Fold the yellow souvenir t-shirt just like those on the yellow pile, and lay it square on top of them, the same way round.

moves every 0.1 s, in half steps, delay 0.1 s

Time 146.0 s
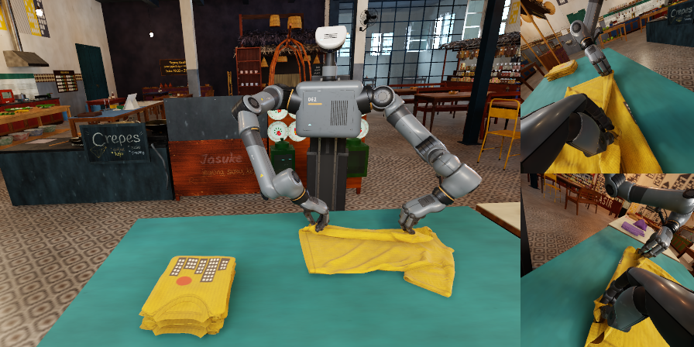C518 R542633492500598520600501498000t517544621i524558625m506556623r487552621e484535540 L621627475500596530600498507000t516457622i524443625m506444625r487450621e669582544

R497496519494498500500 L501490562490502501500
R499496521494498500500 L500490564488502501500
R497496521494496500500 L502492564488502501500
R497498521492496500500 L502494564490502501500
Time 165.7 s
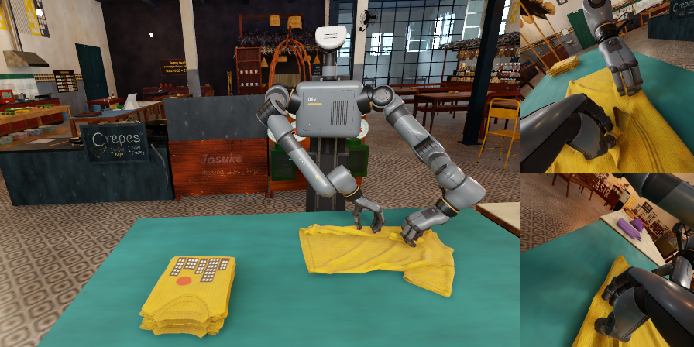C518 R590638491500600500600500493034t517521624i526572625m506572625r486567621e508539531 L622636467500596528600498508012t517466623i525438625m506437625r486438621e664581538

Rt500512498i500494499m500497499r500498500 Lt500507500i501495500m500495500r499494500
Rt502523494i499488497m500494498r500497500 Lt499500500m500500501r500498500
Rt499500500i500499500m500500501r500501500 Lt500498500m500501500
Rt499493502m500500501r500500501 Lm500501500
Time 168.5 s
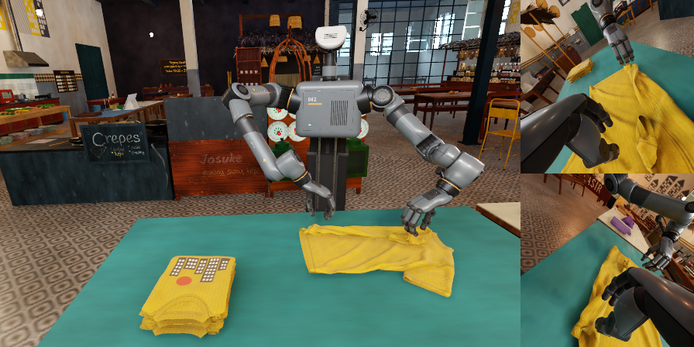C518 R547624493500600500599500484030t517524624i526571625m506570625r485571621e475524546 L617620457500600509599499515029t517476623i526430624m506430625r485430621e666579537

L500500506t500498500i500501500r500501500
L502500514498500500500t500493499i500504499m500502499r500502500
L504500524t500499500i500501500m500501500
L505502534496502499500t501492498i500505499m500504499r500503500
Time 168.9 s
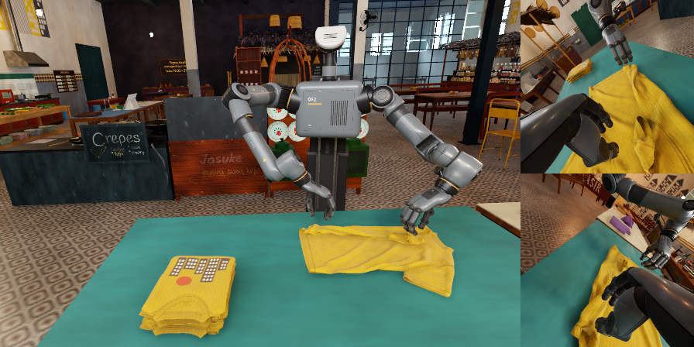C518 R547624493500600500599500483030t517524624i526571625m506570625r485571621e475524546 L617620459499600508599499515024t517473623i525432624m506432624r485431621e667580539

L505504542494502500500t500500501i500500501m500502501
L504506548494502500500t500496500i500502500m500501500r500503500
L505510550496502499500t501488497i500506499m500503499
L504512548496502499500t500501500i500501500m500501500r500502500
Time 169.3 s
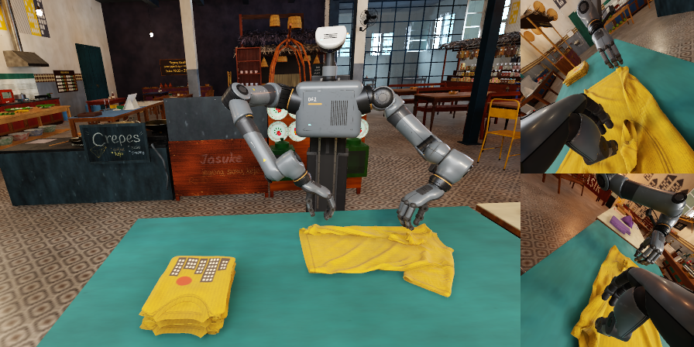C518 R547624493500600500599500483030t517524624i526571625m506570625r485571621e475524546 L618621468500600503599499513019t517469623i525434624m506434625r486435621e672582547

L504514547496502501500t500495498i500504499m500503499r500502500
L502514547496502501500t499505502i500499501m500501501r500502500
L500518549498502500500t500502501m500500501r500502500
L501524551500502500500t501491498i500505499m500503499r500503500
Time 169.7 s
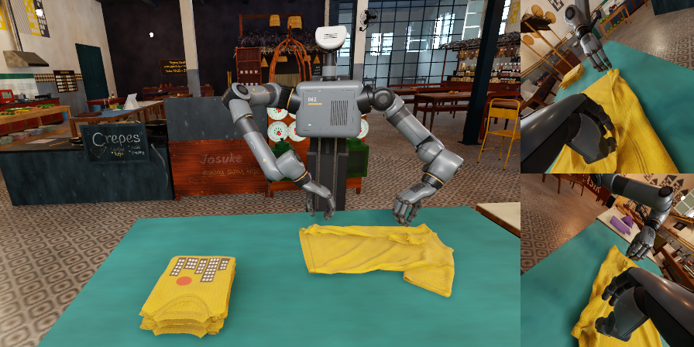C518 R547624493500600500599500483030t517524624i526571625m506570625r485571621e475524546 L619625478500600500599500512013t517466622i525437624m506436624r486437621e676584558

L501530543500502500500t500499501i500503500m500504500
L500534531500502500500t500493498i500505499m500503499
L499536511t499505502i500499501m500501501
L498538486t500495498i500503499m500502499
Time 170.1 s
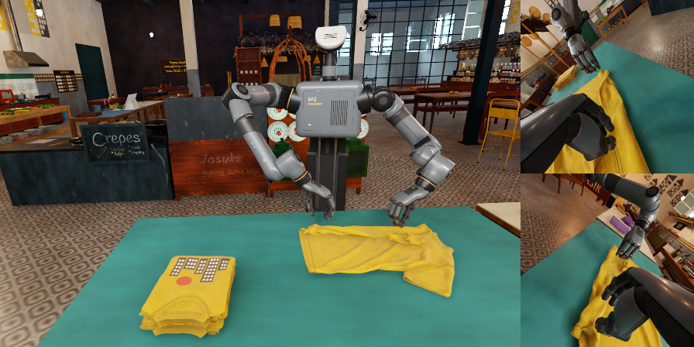C518 R547624493500600500599500483030t517524624i526571625m506570625r485571621e475524546 L619631487500600500599500510005t517462622i525441624m506440624r486439621e678585567

L499530465t501486495i499508497m500504498
R498500500 L499516457500502500500t500504501i500499500m500500501
L498504451i500496502m500498501
R500500500 L500502451
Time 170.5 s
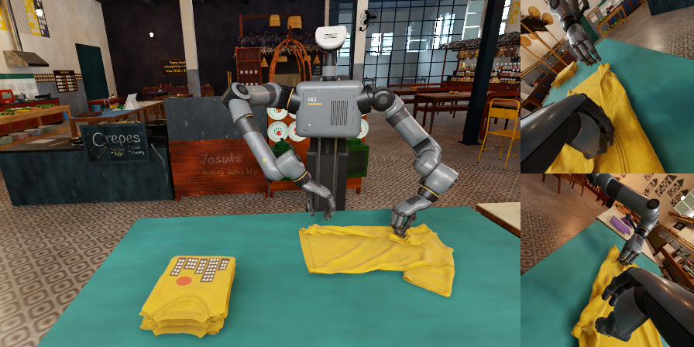C518 R547624493500600500599500483030t517524624i526571625m506570625r485571621e475524546 L619637479500600500600500510001t517460621i524443623m506441624r486440621e675586562

L501500448m500499500
L503500448
L503500448
L503500448
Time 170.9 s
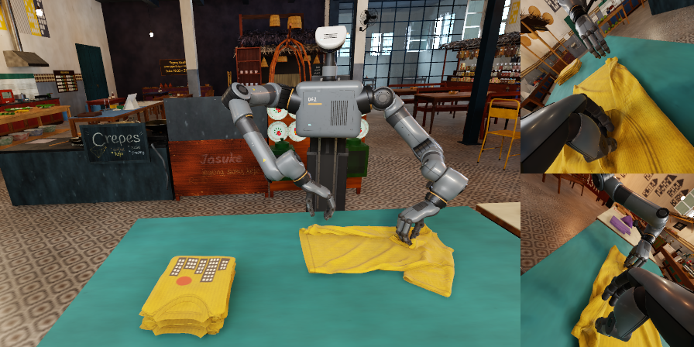C518 R547624493500600500599500483030t517524624i526571625m506570625r485571621e475524546 L619637468500600500600500510010t517467623i525440625m506440624r486440621e671585551

L503498448
L502498452i500499500r500499500
L498496459498500499500
L497490466496500499500
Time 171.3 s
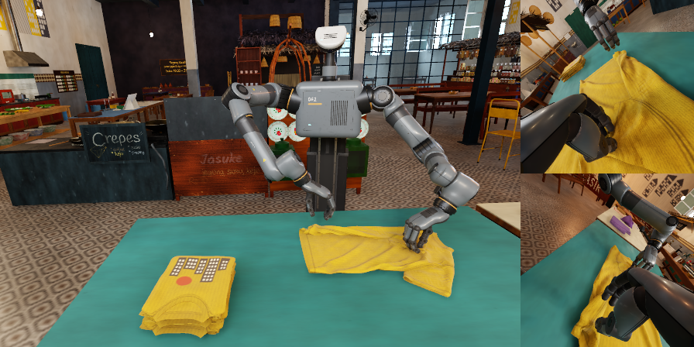C518 R547624493500600500599500483030t517524624i526571625m506570625r485571621e475524546 L620637457500600500600500510011t517467623i525439625m506439624r486439621e666583542

L498476469492500500500t500501500i500499500m500499500r500499500
L497462472492500500500
L496456478492500500500t500502500i500499500m500498500r500499500
L497454482494500500500t500501500m500499500
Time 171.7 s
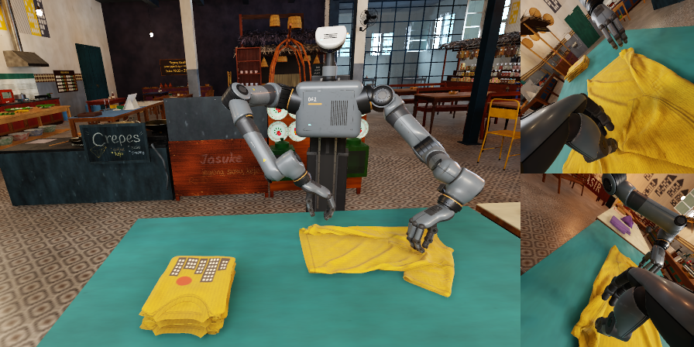C518 R547624493500600500599500483030t517524624i526571625m506570625r485571621e475524546 L619631450500600495600500510013t517468623i525438625m506439624r486438621e664581537

L497460488496500499500t500501500i500499500m500499500r500499500
L498470492496498501500
L499482494
L500494498498500500500
